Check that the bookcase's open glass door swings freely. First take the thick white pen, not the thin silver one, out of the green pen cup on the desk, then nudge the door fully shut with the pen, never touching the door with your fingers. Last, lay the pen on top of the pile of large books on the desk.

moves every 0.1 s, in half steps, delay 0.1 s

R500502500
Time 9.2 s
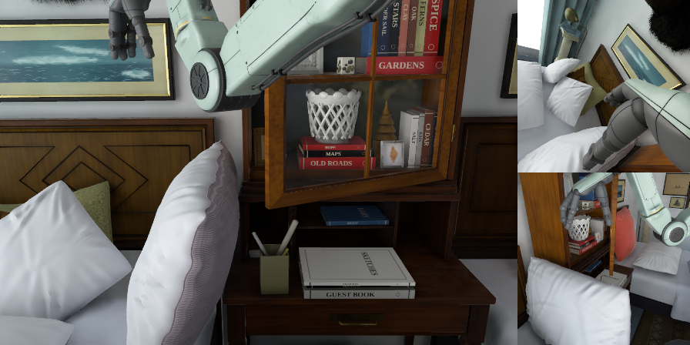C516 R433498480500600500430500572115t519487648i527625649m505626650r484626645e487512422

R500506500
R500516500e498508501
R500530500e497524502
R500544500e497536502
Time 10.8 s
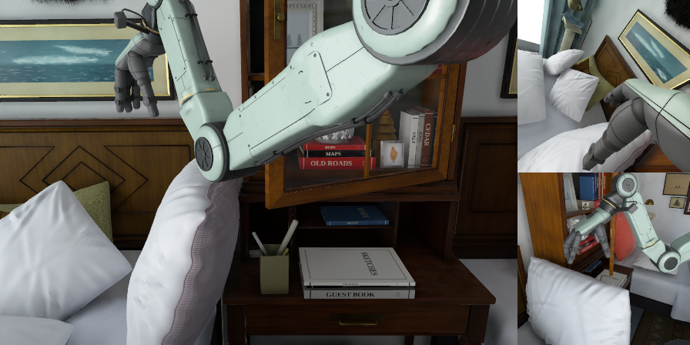C516 R433529480500600500430500572115t519487648i527625649m505626650r484626645e488541421

hold
hold
hold
hold
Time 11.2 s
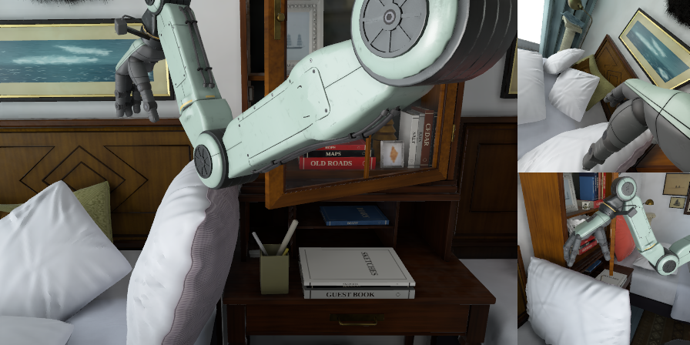C516 R432531480500600500430500572115t519487648i527625649m505626650r484626645e487544422

hold
R507506500505496507500t500502501i500498501m500498500r500498500
R513508501510494515500t500505501i500495501m500495500r500495500
R522508499513492522500t500508501i500492501m500492500r500492500
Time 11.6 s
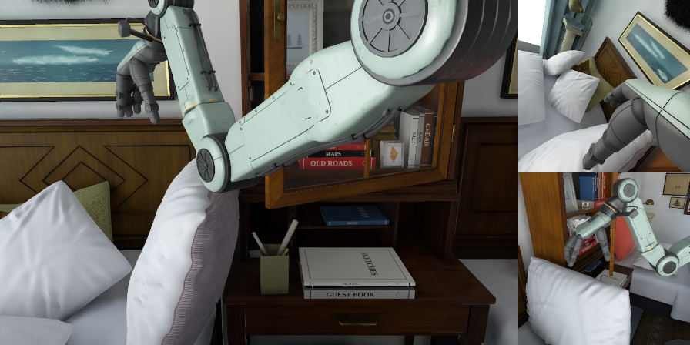C516 R433531480497600503429496570115t519488648i527624650m505625650r484625645e488546421

R528506498517488527500t500510500i500491500m500490500r500490500
R531506495518488529500t500510500i500490500m500489500r500489500
R531506492518488529500t500510500i500490500m500489500r500489500
R533508491519488531500t500511500i500490500m500489500r500489500
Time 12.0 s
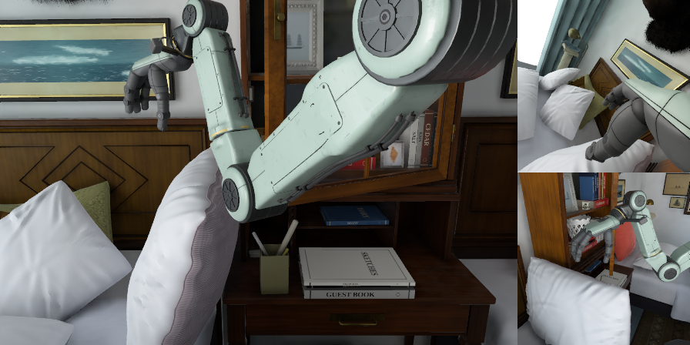C516 R438532480476596515427472562092t520500649i527612650m505612650r484613645e499558419

R536508489519490531500t500511500i500489500m500489500r500489500
R537506486519492531500t500512500i500490500m500489500r500489500
R538504485519492531500t500503500i500499500m500499500r500495500
R541502481518492532500t500512500i500495500m500497500r500496500
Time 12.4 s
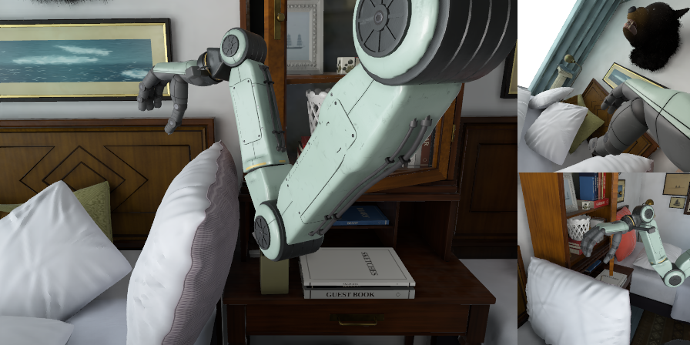C516 R445532477453584527432446550066t520514649i527599650m505599650r484599645e513572411

R543500477518494532500t500499500i500498500m500498500
R546498472516496533500t500499500i500500499m500499500
R548496471516498533500t500508499i500494499m500495499
R550496470514500534500t500501500i500499500m500498500
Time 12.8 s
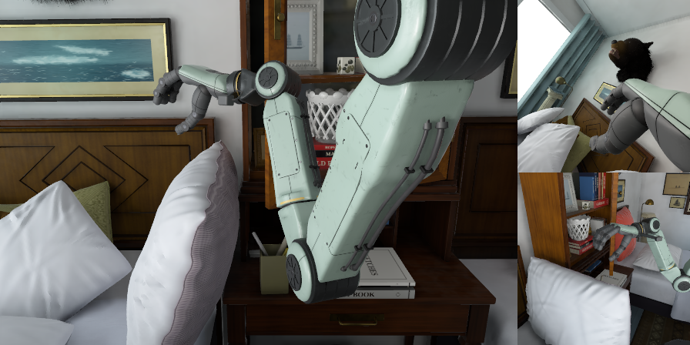C516 R454530472434566535446425539064t520515649i527598650m505598650r484597645e525584398

R550494467513502535500t500505500i500496500m500498500
R550490467511504536500t500496500i500502500
R550490467510506535500t500497500i500501500
R550490470507508534500
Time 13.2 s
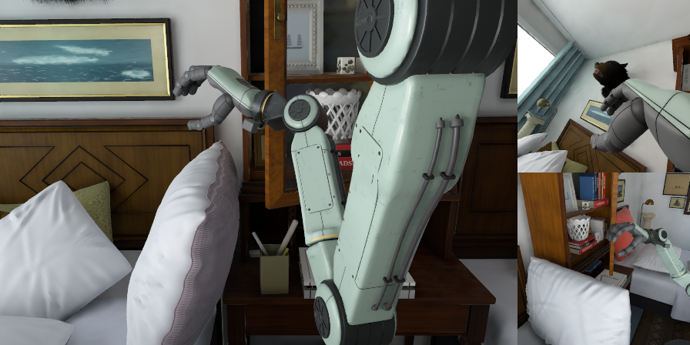C516 R465526465420542543470410531057t519519649i527595650m505596650r484597645e535593380

R548488474505510535500
R545486478504512537500
R545486480501512536500
R543486482498510536500
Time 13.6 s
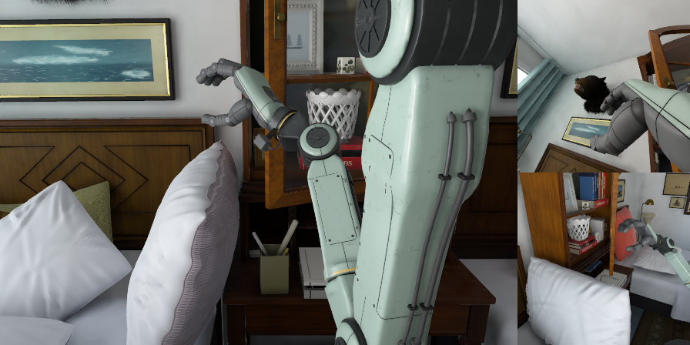C516 R476521459416518551498404529060t519517649i527596650m505596650r484597645e539596361

R543484484497512537500
R542484487495514535500
R542486487494514533500
R542488490493514535500
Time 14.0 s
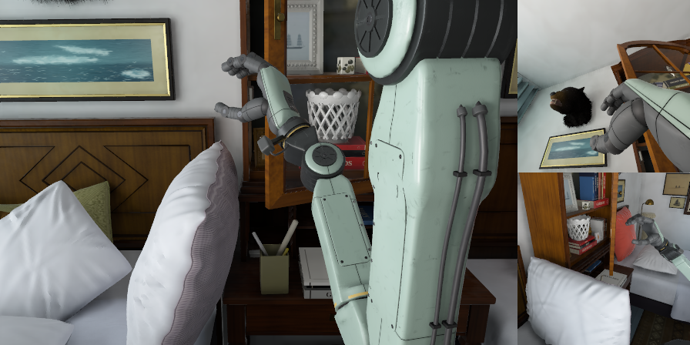C516 R486515455420497559526408530060t519517649i527596650m505596650r484597645e542597348

R543490494493512532500
R532498500493510522500
R517504503496506512500
R510506503497504507500
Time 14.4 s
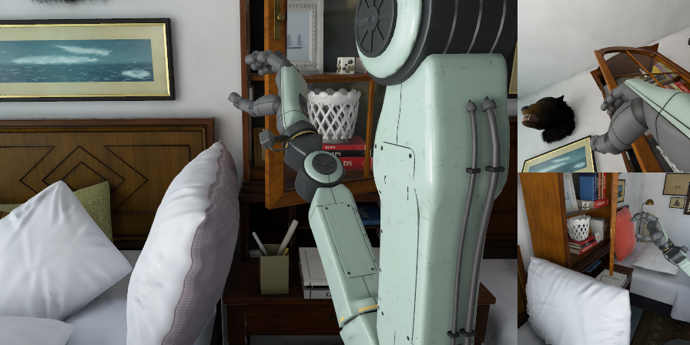C516 R495512455427484566546417531060t519517649i527596650m505596650r484597645e544597341

R510508503497504507500
R511508502497504507500
R511508502497504507500
R510506500499502506500
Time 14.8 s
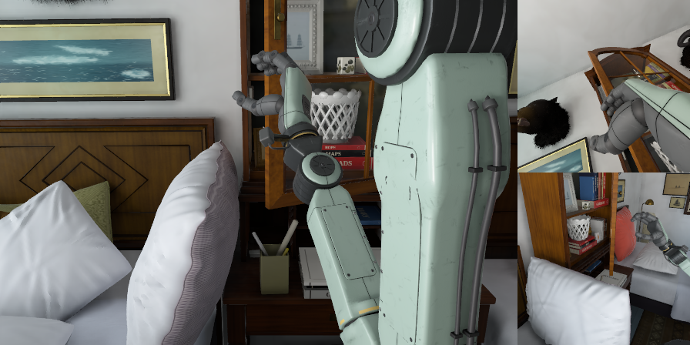C516 R497512455430482569551420532060t519517649i527596650m505596650r484597645e544597340

R510506500500502507500
R511508502499504508500
R521512509494508512500
R534518517489512523500
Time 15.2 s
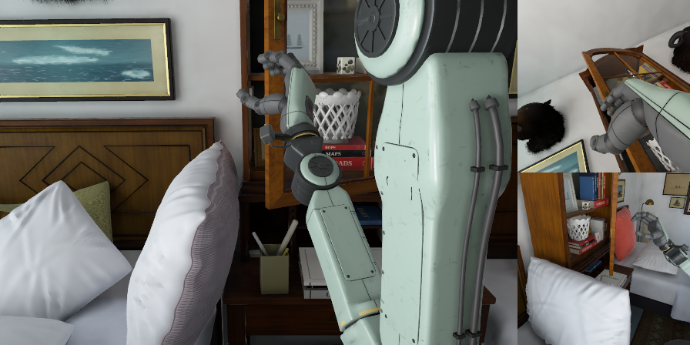C516 R500512456433479571557424531060t519517649i527596650m505596650r484597645e545596340

R538526522484514529500
R535536525482516530500
R529544524481516528500
R525550521481516528500
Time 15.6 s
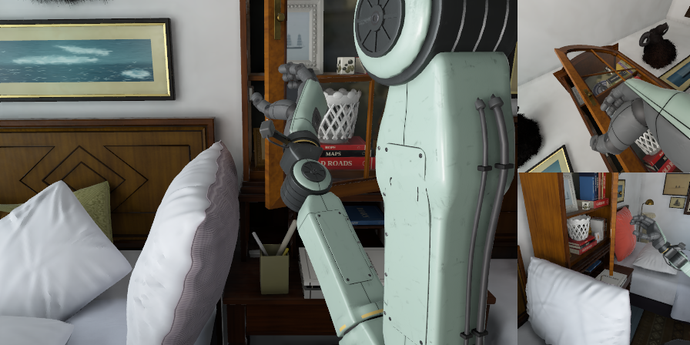C516 R509517461446475580575442532060t519517649i527596650m505596650r484597645e546596339

R518560519480518527500
R513572515479518525500
R505584511477516523500
R496594508476514522500
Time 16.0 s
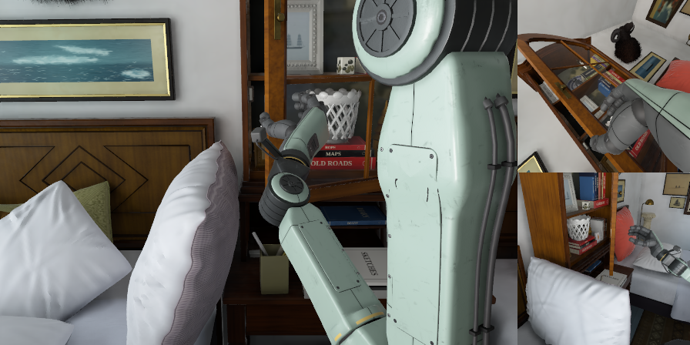C516 R513530465462478590589464529060t519517649i527596650m505596650r484597645e547596339

R490600503477514519500
R486604500477514516500
R483604500476512512500
R483602500475510510500
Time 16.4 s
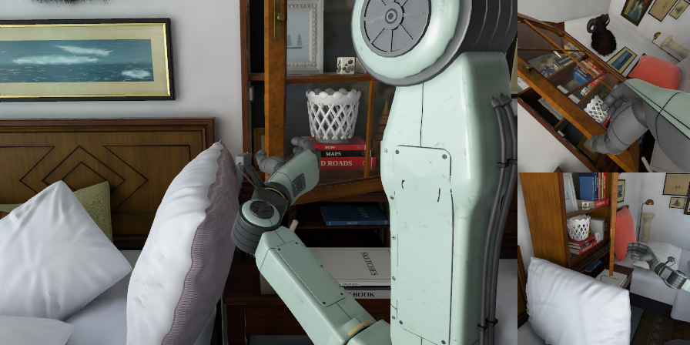C516 R511553466474489596595482524060t519517649i527596650m505596650r484597645e549596341

R483600497475508510500
R485600496474508508500
R488592494473506507500
R491580494477504506500
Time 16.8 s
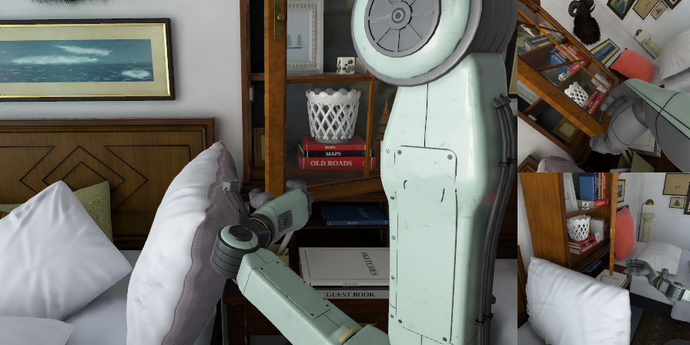C516 R508576465481505598598493519060t519517649i527596650m505596650r484597645e549597343

R494558495483504504500
R498534497490502503500
R499516498
R500506500497500500500
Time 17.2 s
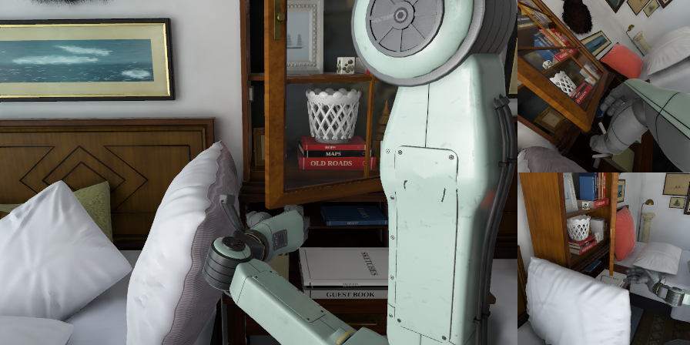C516 R507587464483515597598498518060t519517649i527596650m505596650r484597645e548597344

hold
hold
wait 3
R500504500
hold
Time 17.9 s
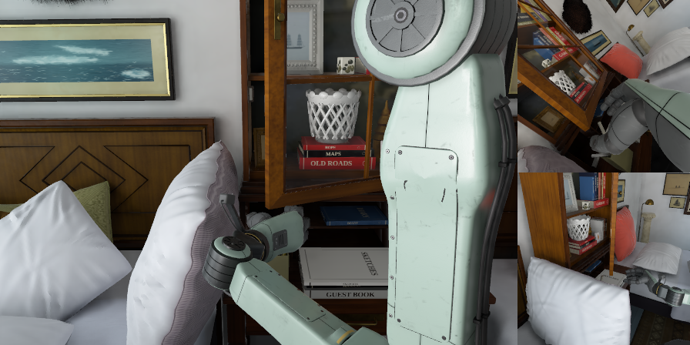C516 R507587464483516597598498518060t519517649i527596650m505596650r484597645e548597344

hold
R501506502
R512522516503498505500t500504500i500496500m500496500r500496500
R523540535508498511500t500505500i500495500m500495500r500495500
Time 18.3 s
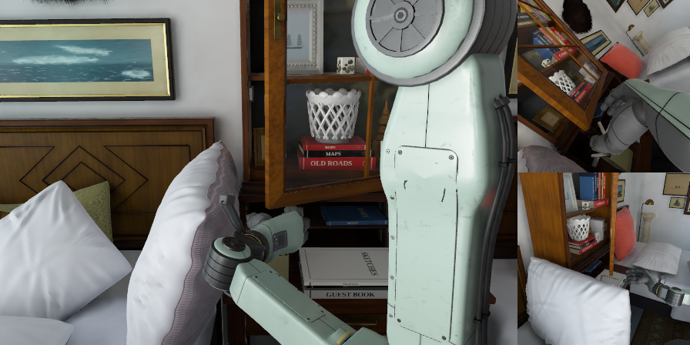C516 R507587464483516597598498518060t519517649i527596650m505596650r484597645e548597344

R533556550512498516500t500505500i500495500m500495500r500495500
R537566559514498520500t500504500i500495500m500495500r500495500
R541570564512498521500t500499500i500499500m499500500
R540568567512498521500t500507499i500496500m500498500
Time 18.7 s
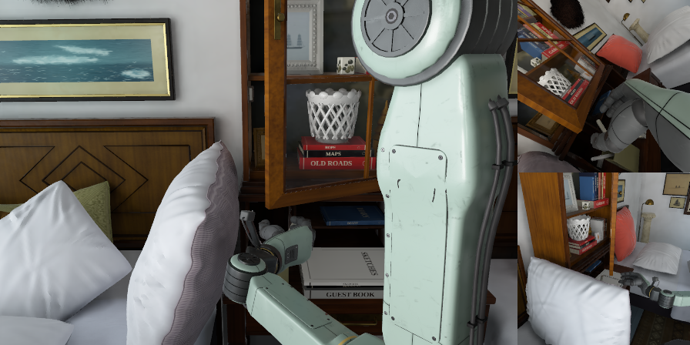C516 R514598475480505598598507520049t520522649i527590650m505590650r484591645e546597344

R536562565509498520500t500501500i500499500
R530556562507500520500m500499500
R522546558504502517500t500507499i500495499m500497499
R514536551505502514500t500500501i501500500m500499500
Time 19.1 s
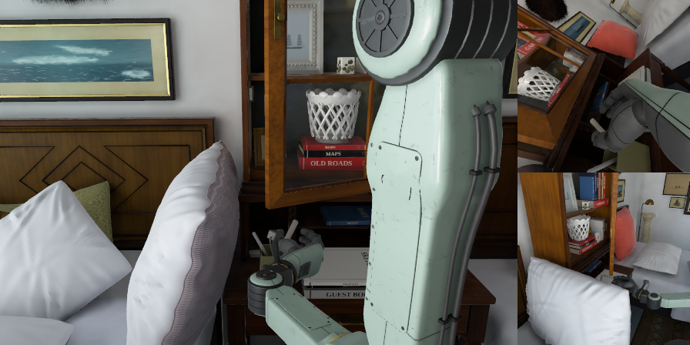C516 R522610489478494597595520523044t520525648i527588650m505588650r484589645e541597351

R508524543504502509500t500499500i500501500
R504516537502502506500
R502512528
R501510519500500503500
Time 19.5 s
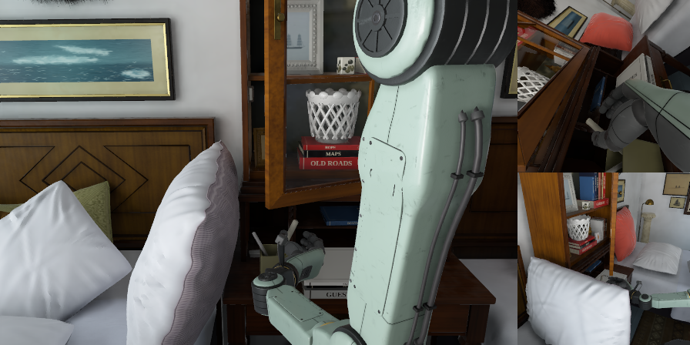C516 R524616499480488597594527523043t519525649i527588650m505587650r484589645e537597360

hold
hold
R500502500
hold
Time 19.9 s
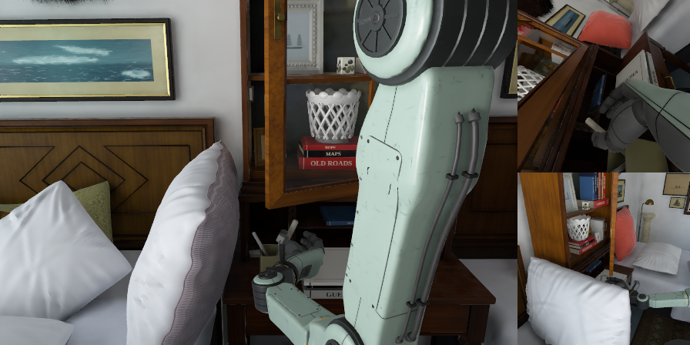C516 R524616501480488597593528523044t519524648i527588650m505587650r484589645e536596363

R500502503t500501500i500499500m500499500r500498500
R499502513t500505500i500496500m500495500r500495500
R499502523500498500500r500495500
R499502530i500496500m500495500r500495500
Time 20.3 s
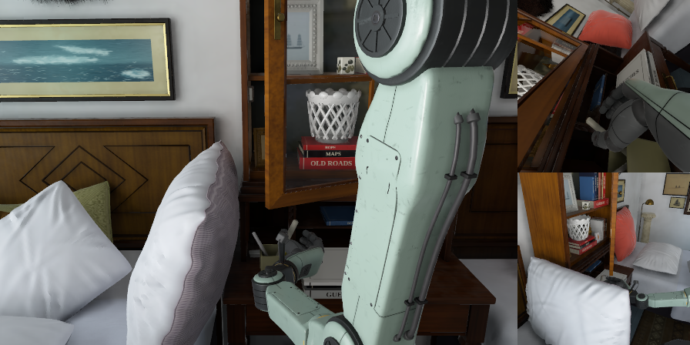C516 R524616503480488597593528523039t519527648i527586650m505585650r484586645e536596364

R499502530500498503500t500503500i500496500m500495500r500495500
R500502527500496503500t500503500i500496500m500495500r500495500
R500502524498496501500t500503500i500496500m500495500r500495500
R500502514t500504500i500496500m500495500r500495500
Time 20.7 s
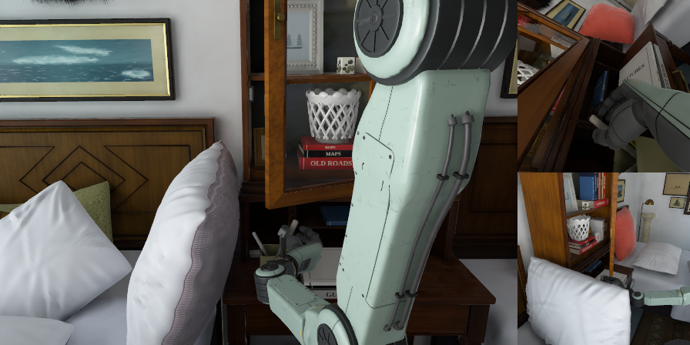C516 R524616509477488597592529525030t520531648i527581650m505579650r484580645e535595369

Rt500504500i500496500m500495500r500495500
Rt500504500i500496500m500495500r500495500
Rt500504500i500496500m500495500r500495500
Rt500504500i500496500m500495500r500495500
